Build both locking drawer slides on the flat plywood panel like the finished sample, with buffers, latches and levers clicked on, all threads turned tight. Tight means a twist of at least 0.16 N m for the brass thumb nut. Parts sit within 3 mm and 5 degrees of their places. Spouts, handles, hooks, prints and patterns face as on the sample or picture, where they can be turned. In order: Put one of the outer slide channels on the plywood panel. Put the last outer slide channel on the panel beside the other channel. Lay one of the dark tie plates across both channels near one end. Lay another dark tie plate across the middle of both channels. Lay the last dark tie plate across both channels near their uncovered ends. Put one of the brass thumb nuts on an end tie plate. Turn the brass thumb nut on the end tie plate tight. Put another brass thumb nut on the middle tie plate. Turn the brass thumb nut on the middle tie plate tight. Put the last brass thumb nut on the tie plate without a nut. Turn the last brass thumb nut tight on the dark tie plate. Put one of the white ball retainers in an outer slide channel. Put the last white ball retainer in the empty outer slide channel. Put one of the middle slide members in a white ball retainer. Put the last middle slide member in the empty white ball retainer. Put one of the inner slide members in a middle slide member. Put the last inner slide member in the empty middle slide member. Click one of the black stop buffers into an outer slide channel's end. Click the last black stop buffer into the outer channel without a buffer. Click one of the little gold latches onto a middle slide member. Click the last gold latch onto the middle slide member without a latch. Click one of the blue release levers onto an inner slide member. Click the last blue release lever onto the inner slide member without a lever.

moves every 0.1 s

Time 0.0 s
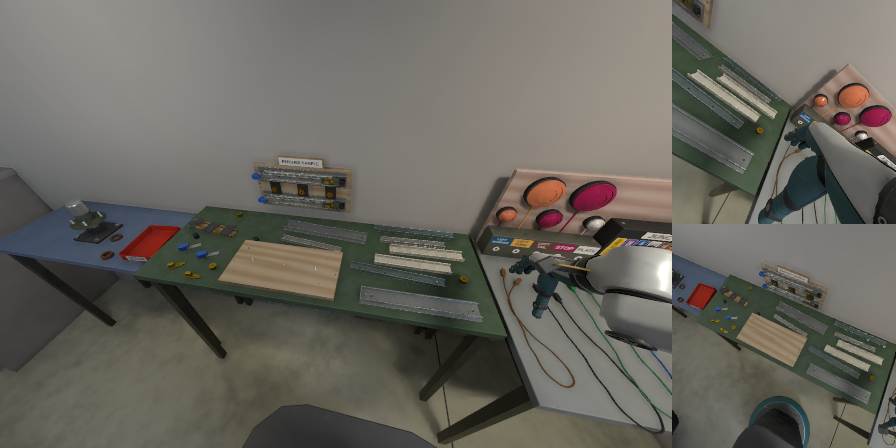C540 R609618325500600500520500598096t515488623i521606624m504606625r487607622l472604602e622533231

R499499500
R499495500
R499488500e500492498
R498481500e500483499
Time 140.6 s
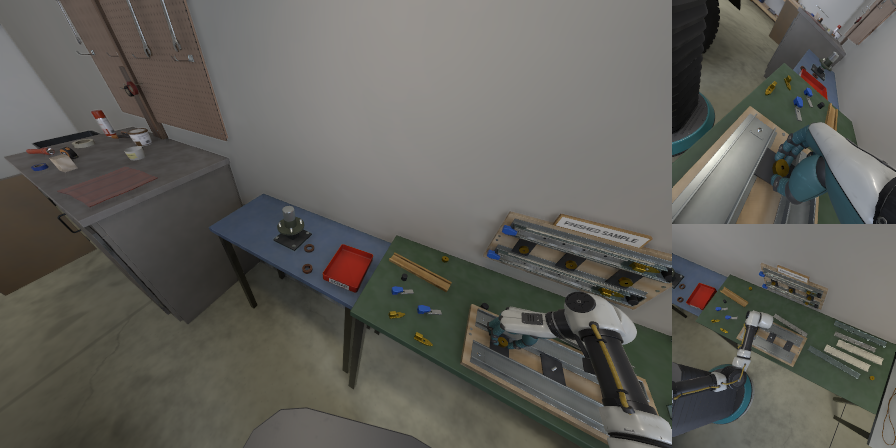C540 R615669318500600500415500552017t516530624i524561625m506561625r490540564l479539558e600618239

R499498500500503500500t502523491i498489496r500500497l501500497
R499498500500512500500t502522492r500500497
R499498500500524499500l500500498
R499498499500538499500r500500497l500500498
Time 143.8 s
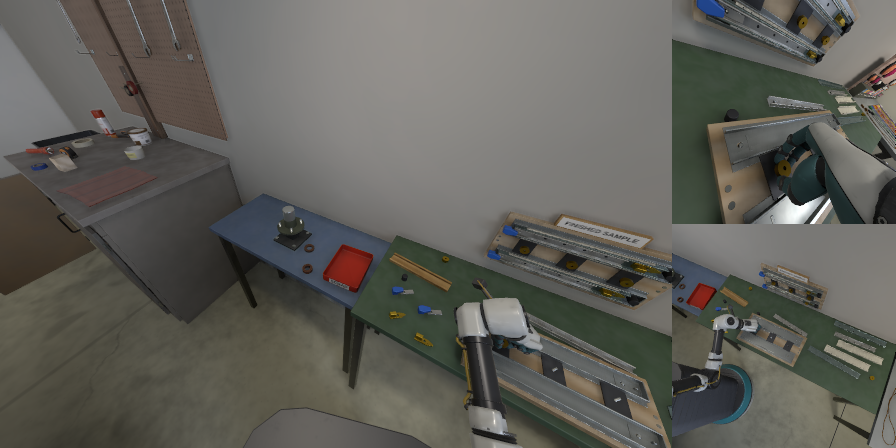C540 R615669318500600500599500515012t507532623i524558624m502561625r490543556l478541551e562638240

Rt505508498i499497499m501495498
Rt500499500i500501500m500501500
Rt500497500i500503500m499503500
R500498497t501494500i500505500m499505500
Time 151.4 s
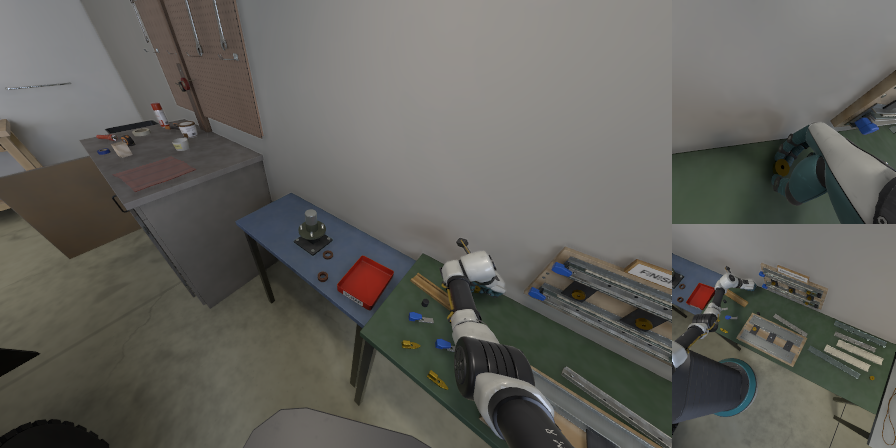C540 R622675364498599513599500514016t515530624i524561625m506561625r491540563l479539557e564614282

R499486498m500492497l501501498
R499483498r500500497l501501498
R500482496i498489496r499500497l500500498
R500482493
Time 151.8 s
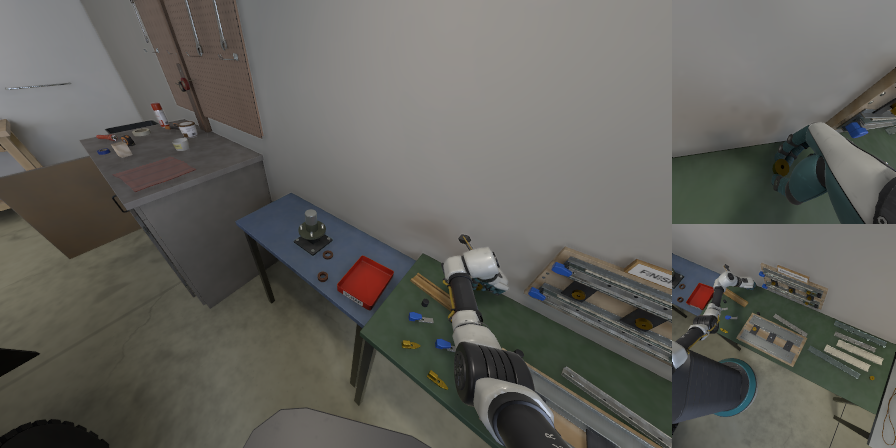C540 R622670364498599514599500514016t515530624i524561626m506561625r491540560l479540555e563616280

R500475492500499500500r500501497l500500498
R500468492500497500500
R499468489500490500500
R497476484500482500500r499501499l500501499
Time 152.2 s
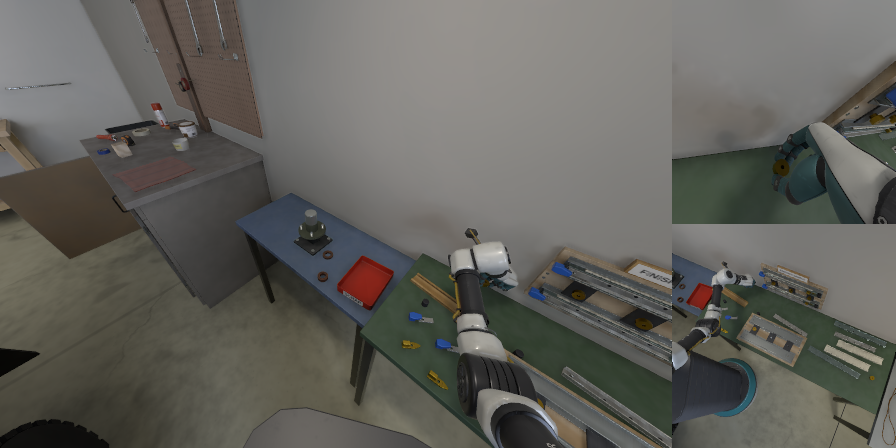C540 R622661361498599514599500517016t515530624i524561625m506561625r491541557l479540552e565620276

R496486479500471500500
R495493475500464500500
R495497473500460500500r500501499l500501499
R494498472500459500500
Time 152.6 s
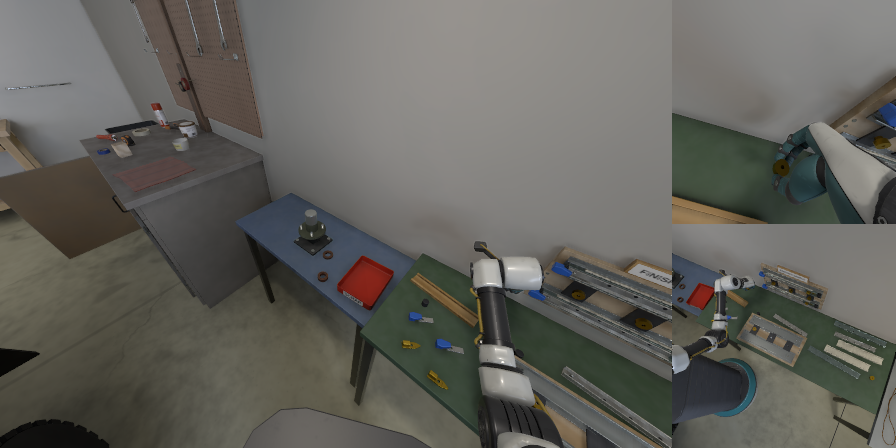C540 R620656352492599511580500559016t515530624i524561625m506561625r490542557l478541551e571628261

R493498473501458500500
R493498473501459501500
R493498473500459501500
R494498473500459500500
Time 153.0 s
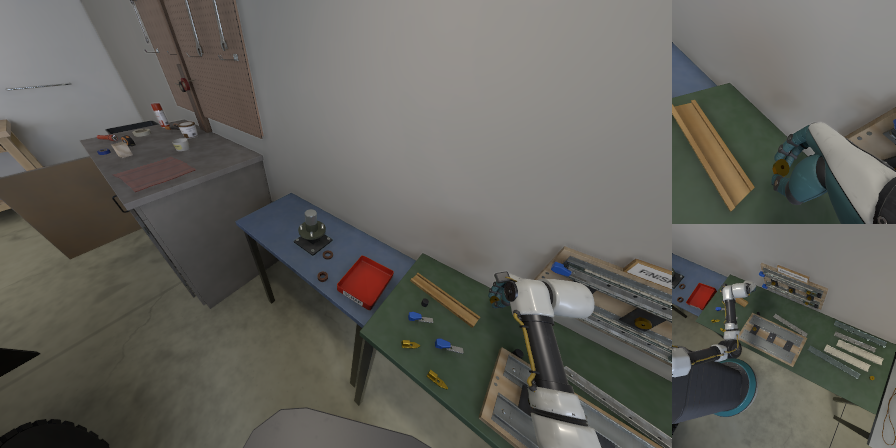C540 R618656341487599505537500593016t515530624i524561625m506561625r490542556l478542551e586628244

R494498474500459500500
R494498473500459501500
R494498473500459501500
R494498474500460501500
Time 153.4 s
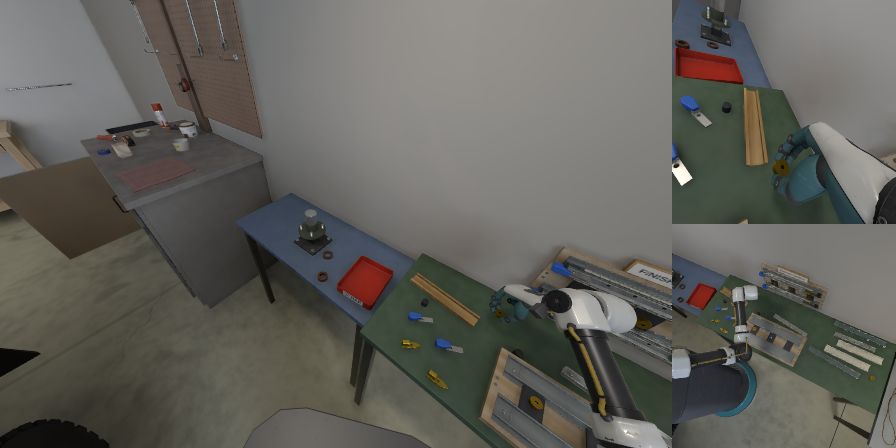C540 R615656331487599498482500598016t515530624i524561625m506561625r490542556l478542551e599620235

R495498476500464501500
R495498480500468501500
R497498485500477501500
R498498491500486500500
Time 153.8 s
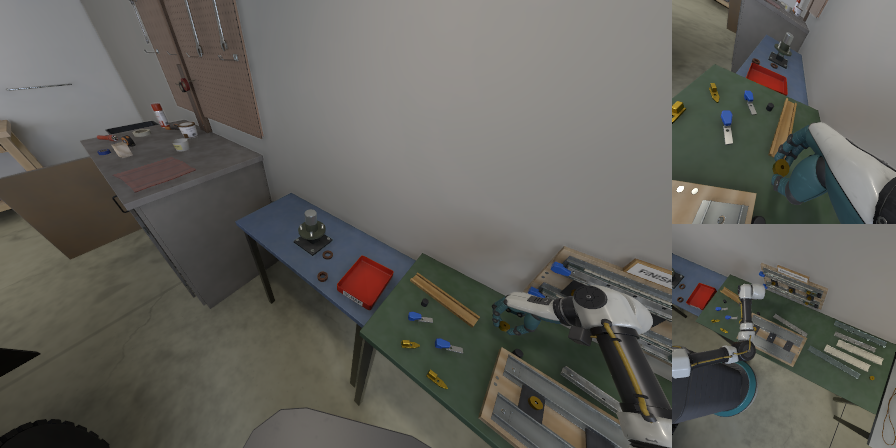C540 R614656323488599493445500583016t515530624i524561625m506561625r490542556l478542551e603616236

R499498495500494500500
hold
hold
hold
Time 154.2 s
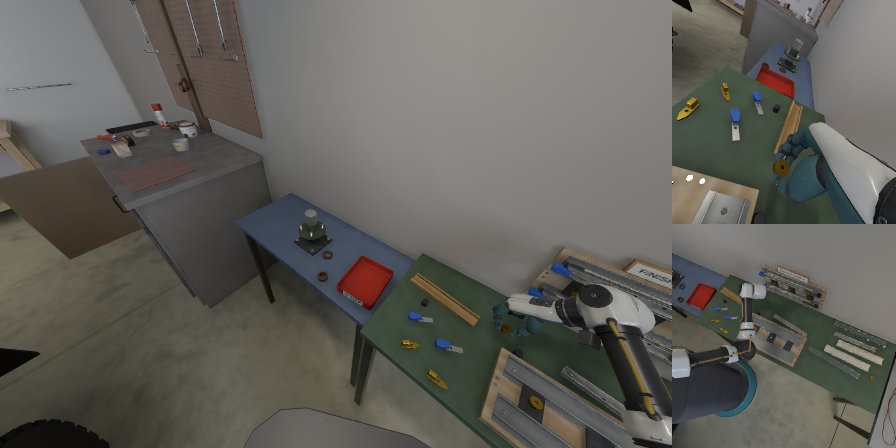C540 R614656321489599492438499578016t515530624i524561625m506561625r490542556l478542551e603615236

hold
B499499496
B496498483
R499498499 B492497466
B487495450
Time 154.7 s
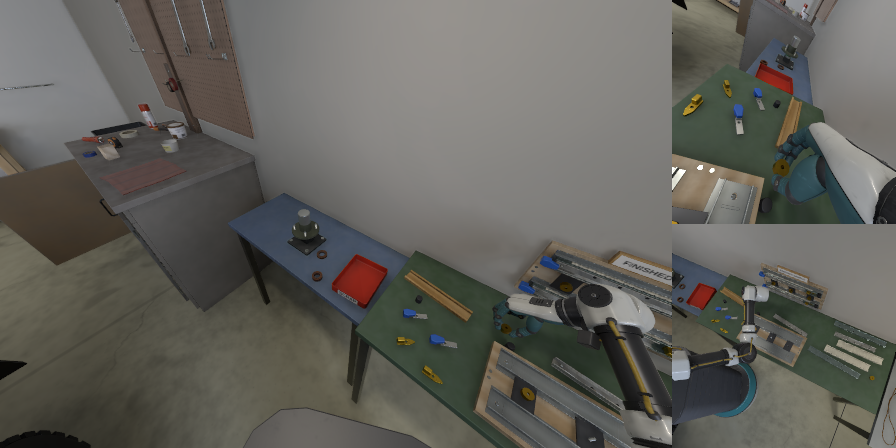C540 R614657321489599492438500578016t515530624i524561625m506561625r490542556l478542551e603615235

B484494439
B483493433
B483494434
B485494441
